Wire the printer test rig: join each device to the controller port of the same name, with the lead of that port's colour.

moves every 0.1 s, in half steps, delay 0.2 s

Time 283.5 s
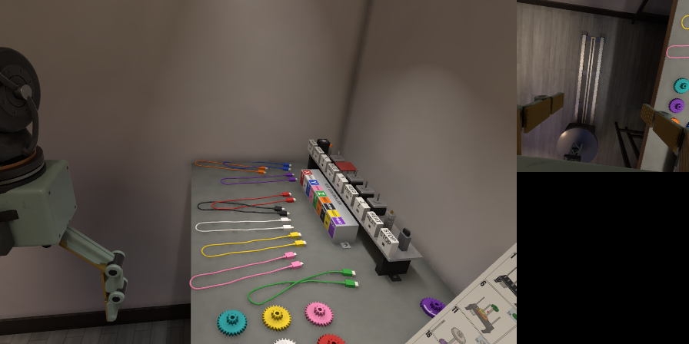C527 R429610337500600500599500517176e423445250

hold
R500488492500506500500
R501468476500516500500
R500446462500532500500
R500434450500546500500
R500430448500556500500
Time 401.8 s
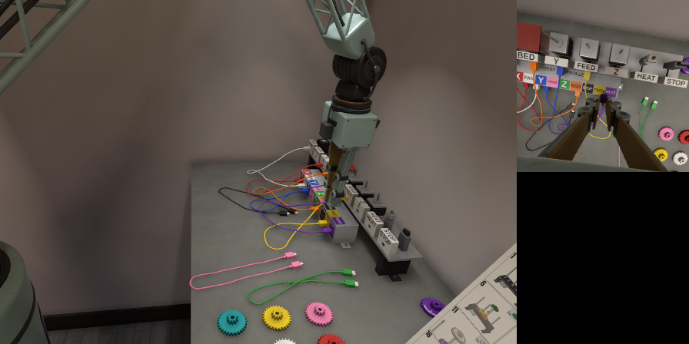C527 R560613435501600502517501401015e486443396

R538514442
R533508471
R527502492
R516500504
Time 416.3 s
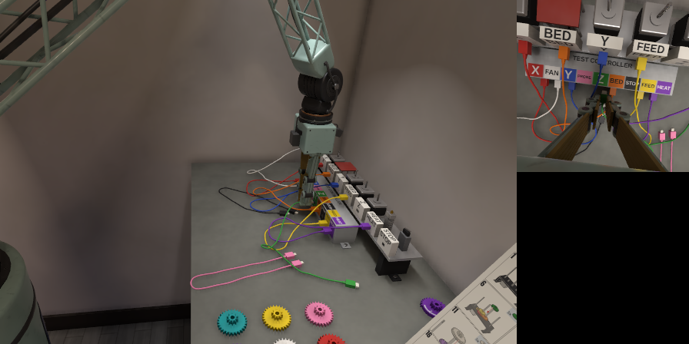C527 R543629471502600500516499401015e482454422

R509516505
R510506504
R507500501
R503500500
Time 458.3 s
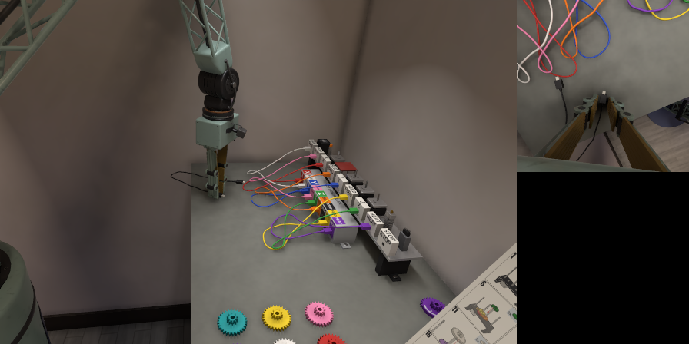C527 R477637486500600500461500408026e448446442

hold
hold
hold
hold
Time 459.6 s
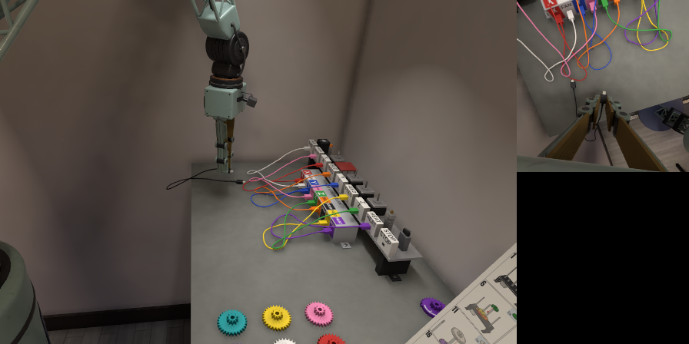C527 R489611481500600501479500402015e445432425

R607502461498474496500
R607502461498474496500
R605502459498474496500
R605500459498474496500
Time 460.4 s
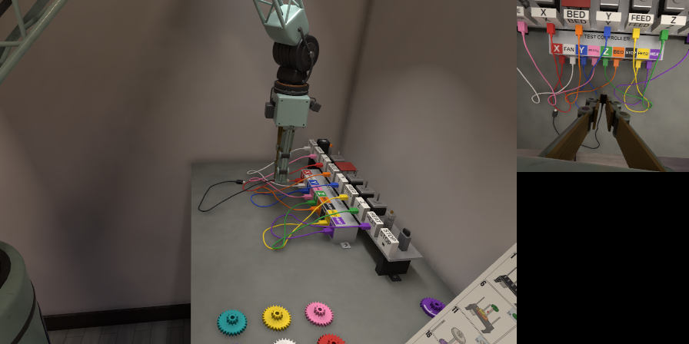C527 R529611466500600501512501401015e468439415

R580544471
R550564482
R518570492
R501562499
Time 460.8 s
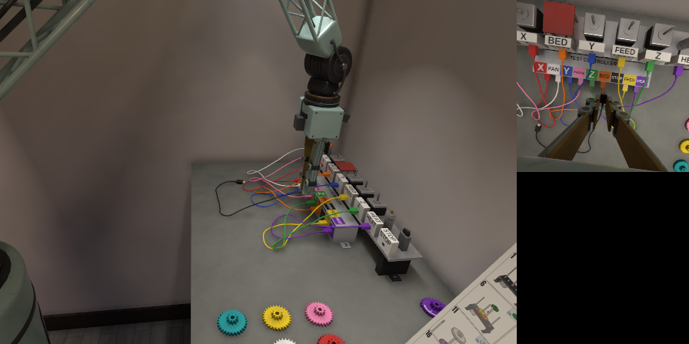C527 R546620460500600500516500401015e480447413

R500542500
R501522493
R502508483
R504500473
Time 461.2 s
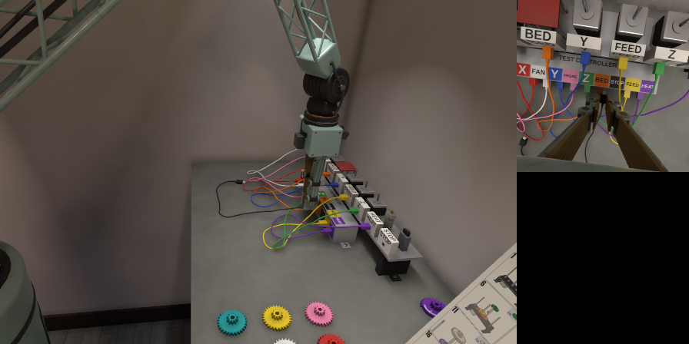C527 R546628460502600500516499401015e483452416

R505502469
R505514477
R504522487
R508518497
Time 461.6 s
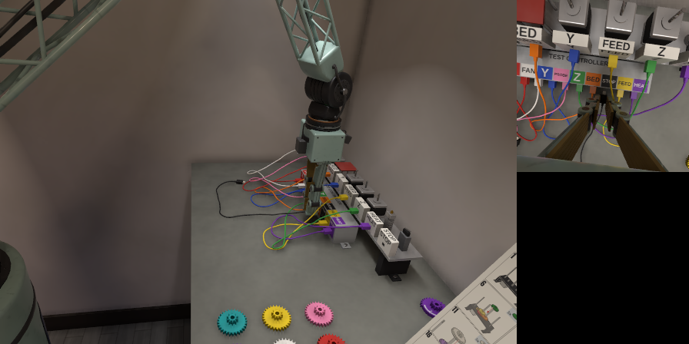C527 R547629454502600501516500401015e485451413

R510506501
R507500501
hold
hold
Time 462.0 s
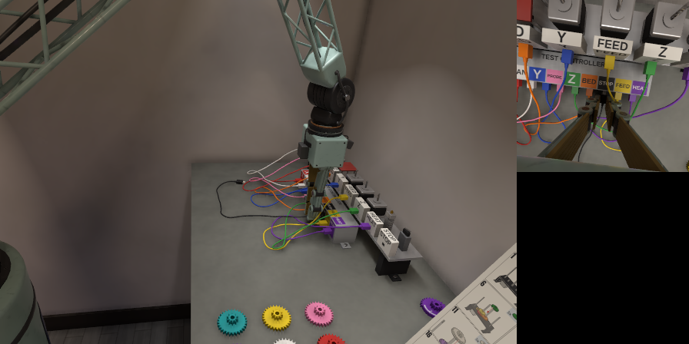C527 R548631454502600500516500401015e487453414

hold
R504500501
R507498501
R509500503
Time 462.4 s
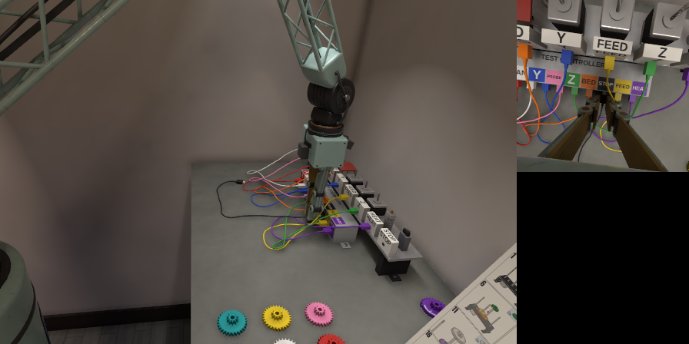C527 R549631454502600500516500401015e487453414

R510500501
R514500502
R514500502
R518500504
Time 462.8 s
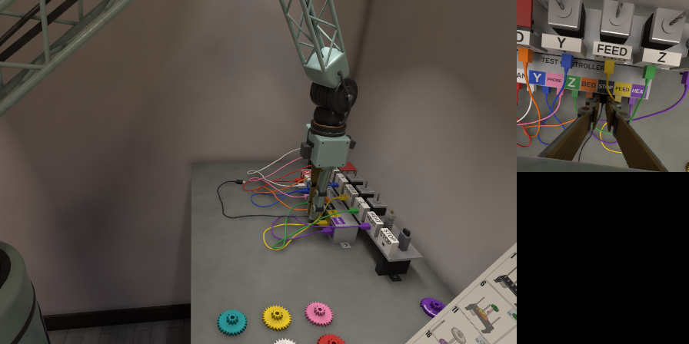C527 R550631454501600500516500401015e488454414

R521500504
hold
R516500504
hold
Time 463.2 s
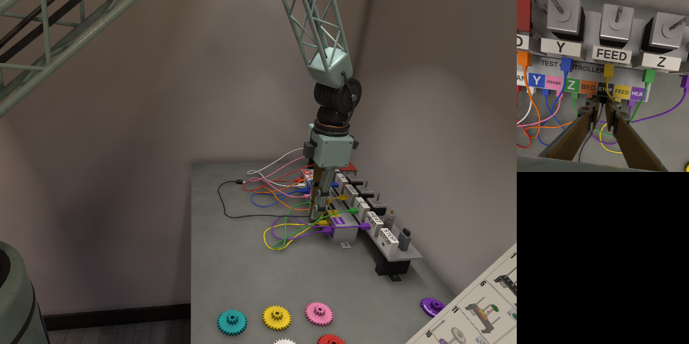C527 R551631455500600499516499401015e489455414

R511502503501500496500
hold
hold
R504500501
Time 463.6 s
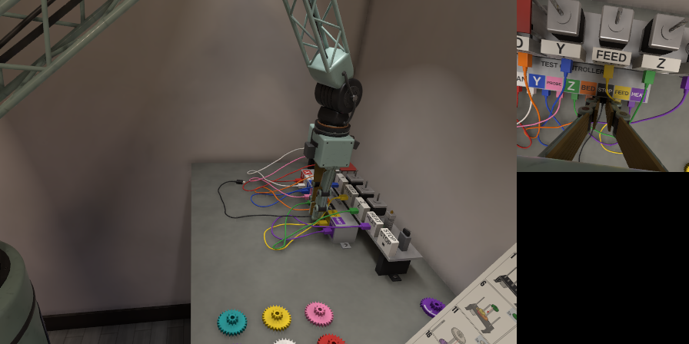C527 R552631455500600500517500401015e489455413

R497500500
hold
R497500500
hold
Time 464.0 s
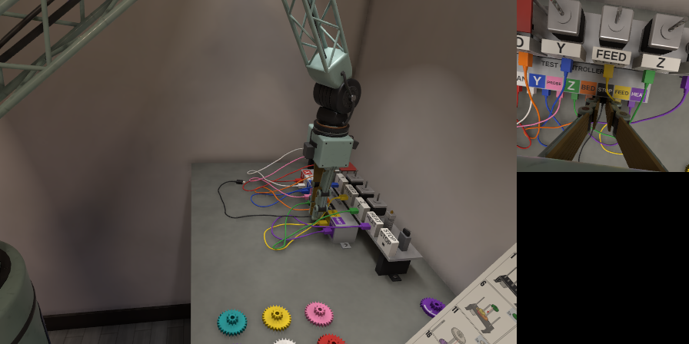C527 R551631455502600500517500401015e488454413

hold
R499500499500500500510
R500500500500500500508
hold
R500500500
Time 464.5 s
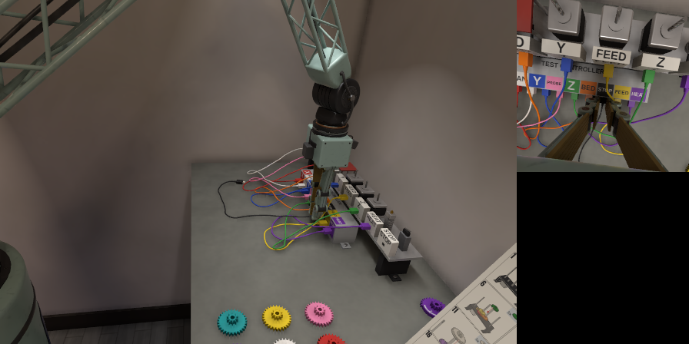C527 R551631455502600500516500401015e488455413

hold
hold
hold
hold
R500484500
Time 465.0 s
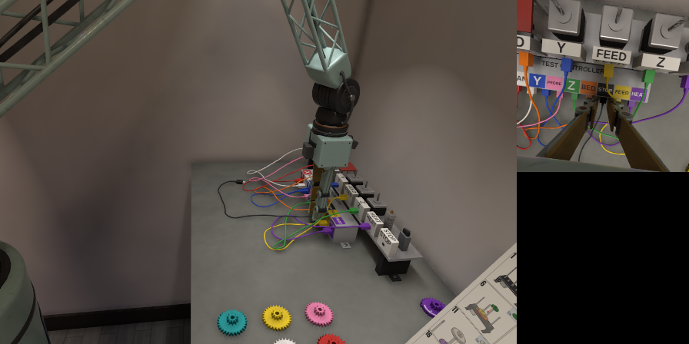C527 R551631455502600500517500401023e488455413

R500470503500500500503
R496464524
R491466544
R484444543
R475418529500502500500
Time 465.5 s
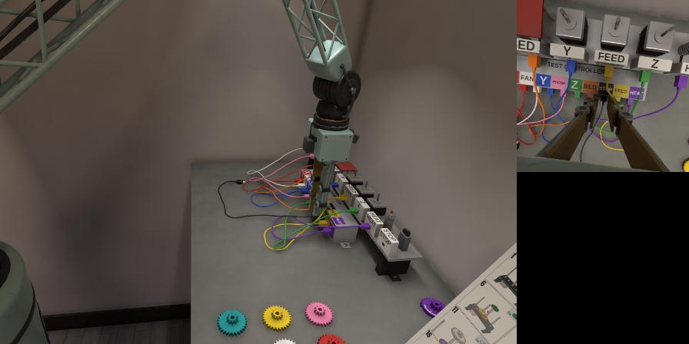C527 R551626458502600501516500401026e485452414

R454426536501504501500
R435458557500506503500
R421488574500506503500
R417498576499508501500
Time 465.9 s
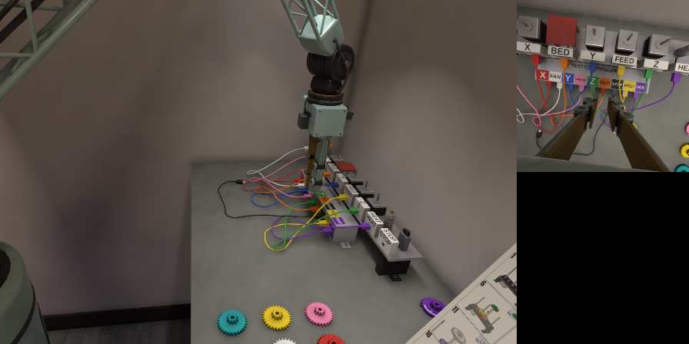C527 R544612466502600501515500401026e474444415

R416502574500508503500
R417502576500508503500
R417500576502508504500
R417500576502508504500
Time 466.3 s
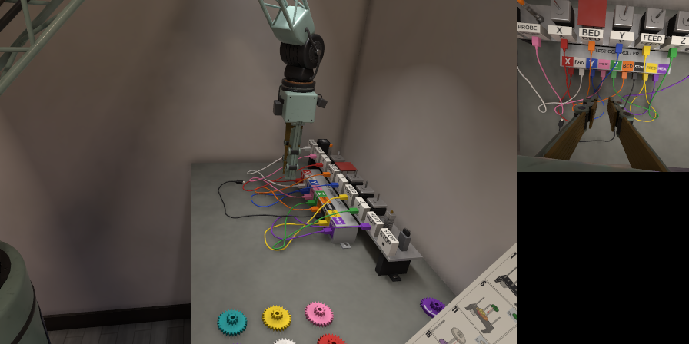C527 R525611483502600499508499400026e464443425

R417502576503508503500
R418502574503508503500
R424504568
R435506560502504504500
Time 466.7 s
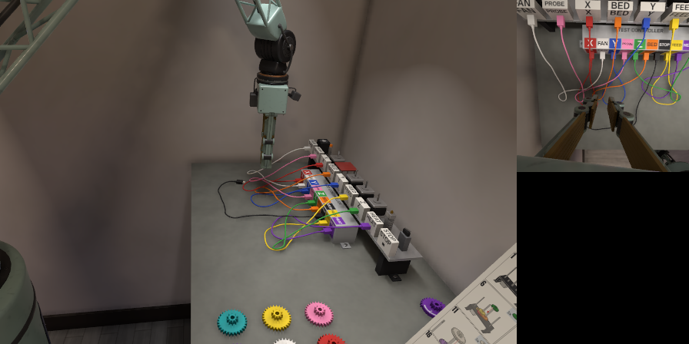C527 R510611497501600499503499400026e455443434

R453506544
R471504528
R486502512
R494500506
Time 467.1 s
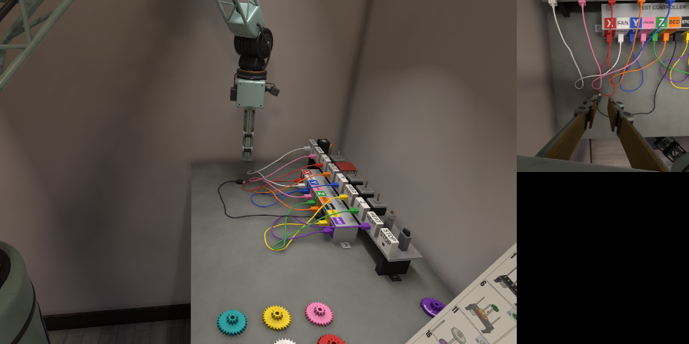C527 R498612508501600499500499400026e449444440

hold
R500502500
hold
hold
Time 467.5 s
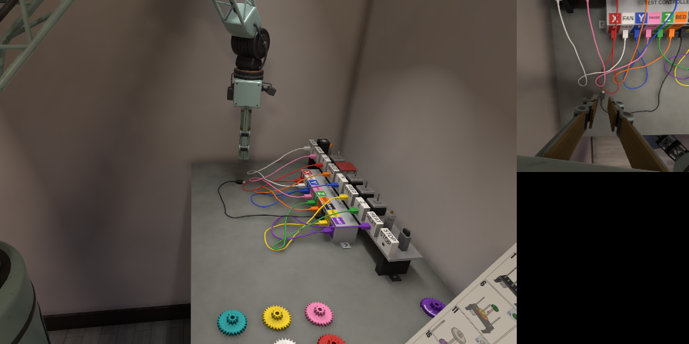C527 R496612509500600500501500400026e449445440

R492520500500502500500
R480544500500506500500
R476572502500510500500
R479580502501510499500
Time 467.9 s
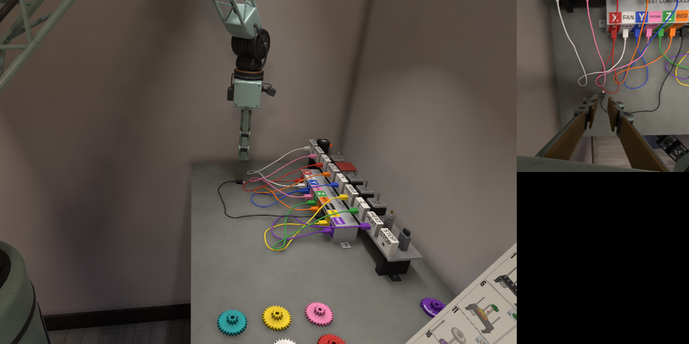C527 R495615509499600500499500400026e450446442

R486580500
R493568499
R500550500500500500500
R500532500
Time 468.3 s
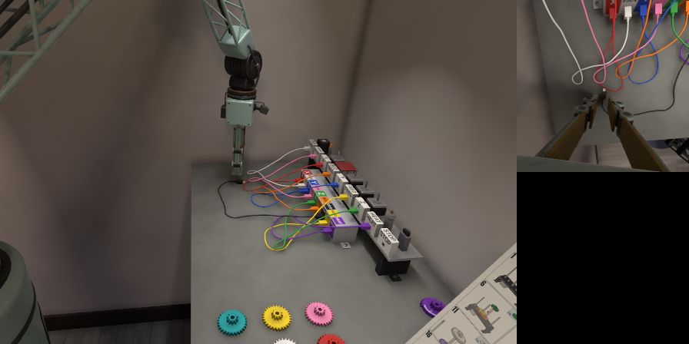C527 R491632509500600500494500400026e452454449

R500514500
R500502500
hold
R500500500500500500474
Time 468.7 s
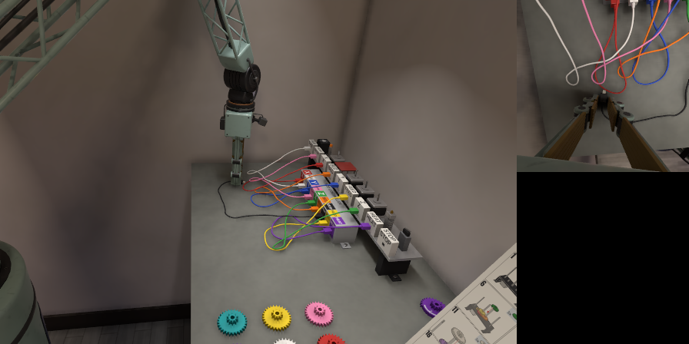C527 R491637509500600500494500400026e453457450

R500500500
hold
hold
hold
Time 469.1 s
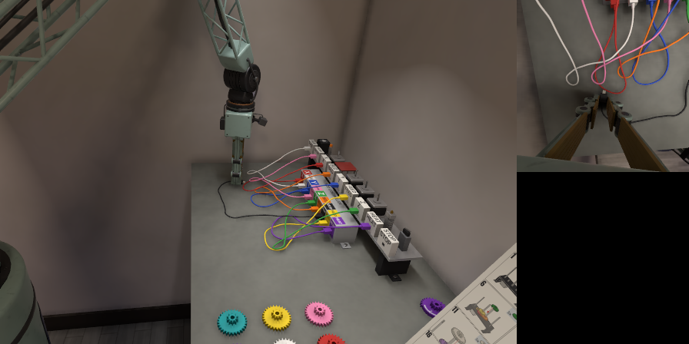C527 R491637509500600500494500400015e453457450

hold
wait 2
R500474500
R500444500
R503414497
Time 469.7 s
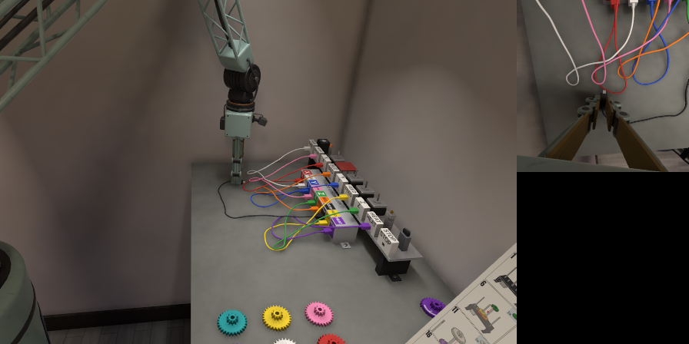C527 R491635509500600500494500400015e453456450

R507408490500498500500
R523410473499496501500
R541422451499496501500
R559456429499496501500
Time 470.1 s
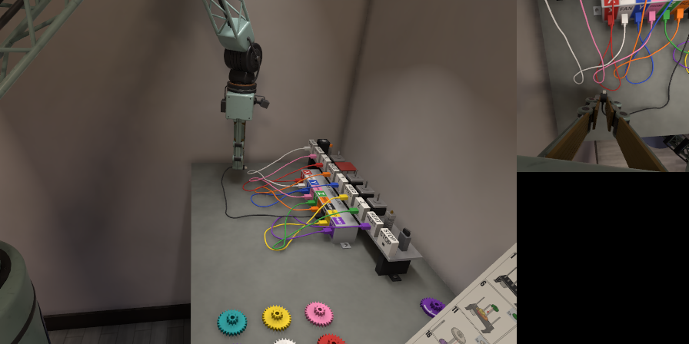C527 R493617507501600501496501400015e449445440

R567484415499494501500
R571500411499494499500
R573500412497494497500
R573500412497494497500
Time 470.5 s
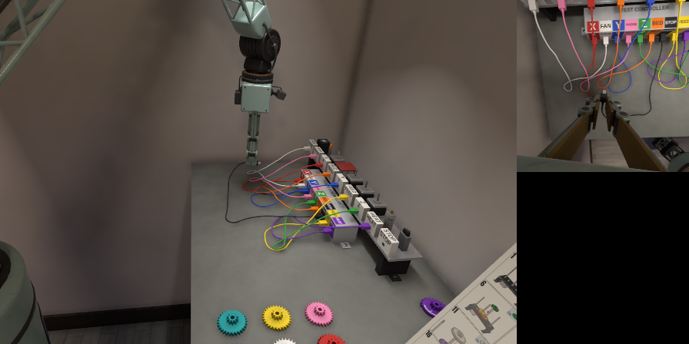C527 R508611489500600502500502400015e455439429

R573502412497492497500
R571500411497492497500
R571500411497492497500
R574500410497492497500
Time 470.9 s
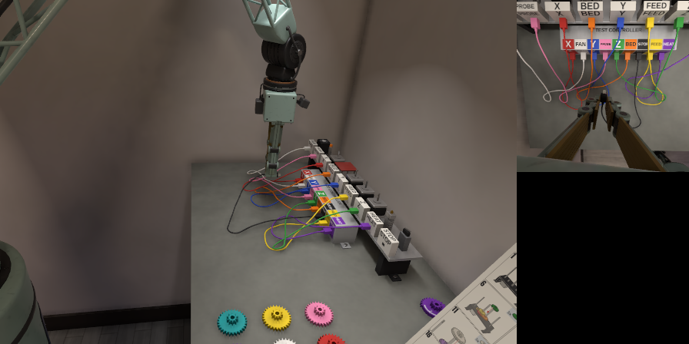C527 R521611473500600502505502400015e464438418

R573500412497494497500
R571500411497494497500
R571500411497494497500
R573502412497494497500
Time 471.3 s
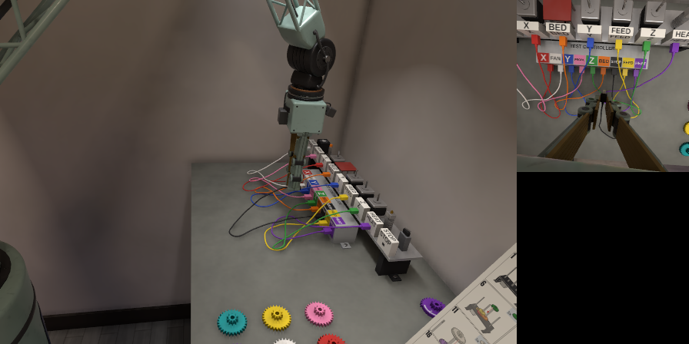C527 R536611455500600502510502401015e472438408

R573500412497494497500
R571502411497494497500
R570502409497496497500
R563508408497496497500
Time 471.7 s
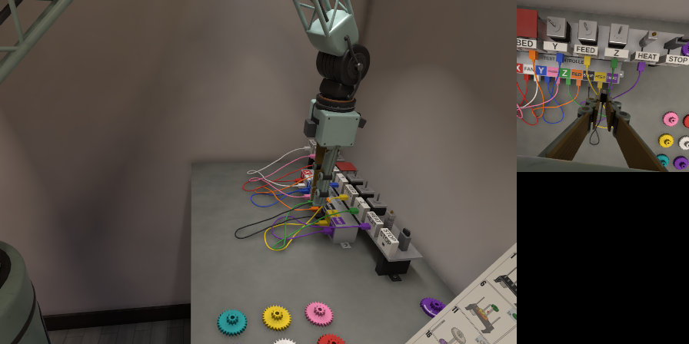C527 R551611437501600502515501401015e481439397

R557512405
R550516404
R544518410
R539516424
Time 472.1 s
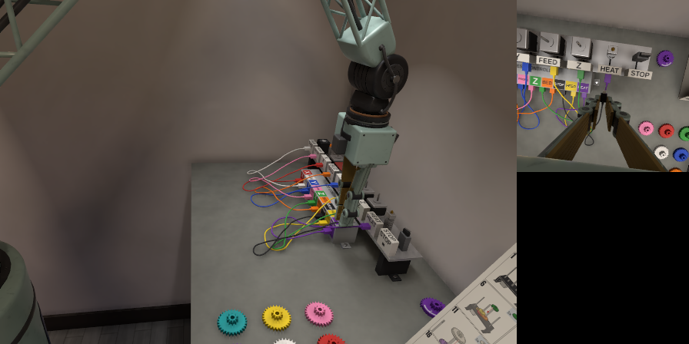C527 R563613417501600501517501401015e488441386

R535512445
R530508471
R524504492
R514502502
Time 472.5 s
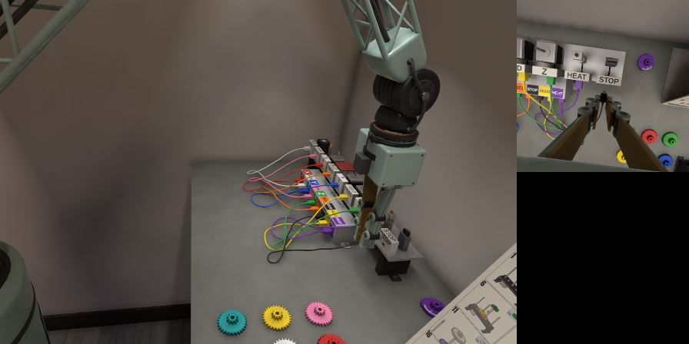C527 R570616405501600501516501401015e494444380

hold
hold
hold
R504498501
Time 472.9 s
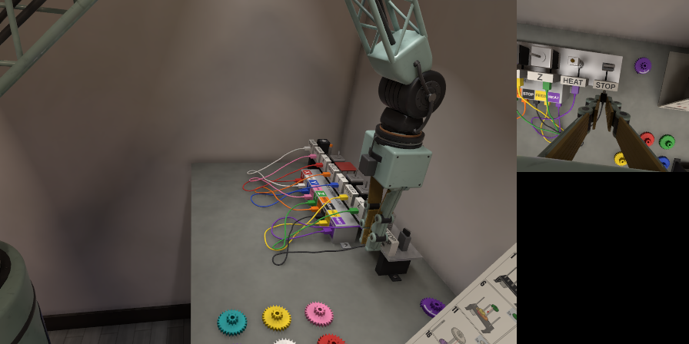C527 R572616405502600500516500401015e494445380

R507498501
R510500501
R510500501
R513500504
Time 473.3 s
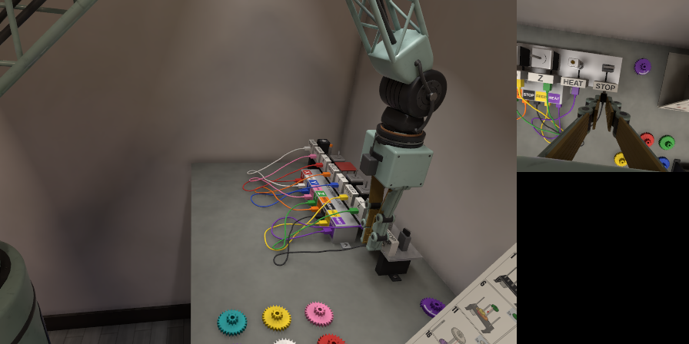C527 R573616405501600500516500401015e495445380

R516500504
R517500502
R518500504
R514500502
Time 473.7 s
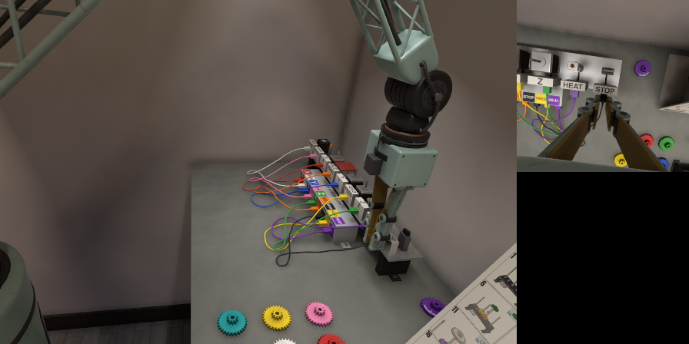C527 R575616406500600500516500401015e496447381

hold
hold
R504500501
R497500500
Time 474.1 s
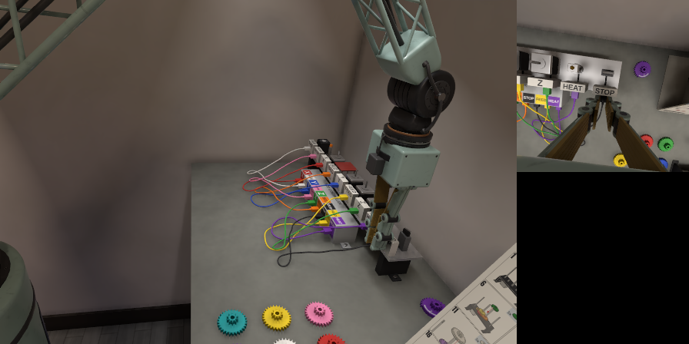C527 R576616406500600500517500401015e497447381

hold
R497500500
hold
hold
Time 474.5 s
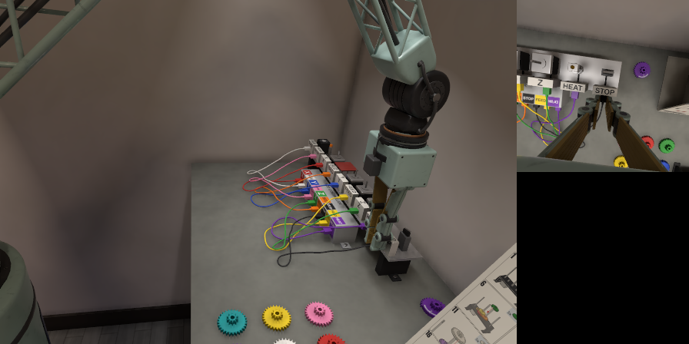C527 R575616406502600500516500401015e496446380

R499500499500500500510
R500500500500500500508
hold
hold
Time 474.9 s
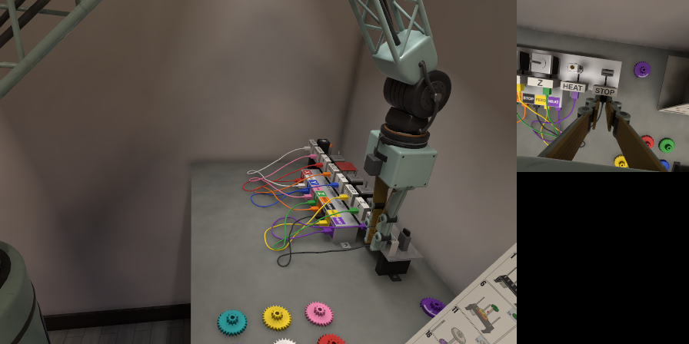C527 R575616406502600500516500401024e496446380

hold
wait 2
R497474500
R490450507500500500540
R477440533500500500540
